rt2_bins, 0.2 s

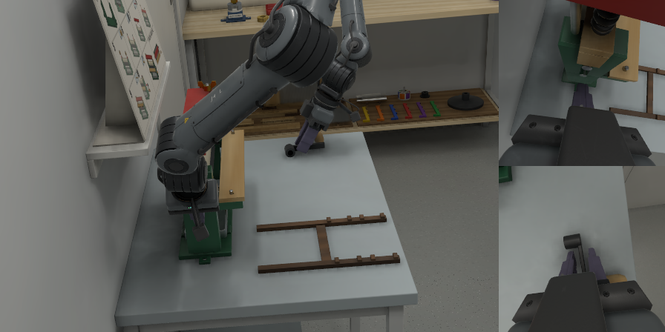R 119 -278 780, 50 3 -87, 6 -100 1, 26. L 354 232 882, 1 -61 -79, -100 -1 0, 0. Base. Camera 195 1562 1648, 3 -89 -45, -100 1 -9

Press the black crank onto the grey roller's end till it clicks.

0 128 128 128 128 128 128 255 128 128 128 128 128 128 254 128 128 128
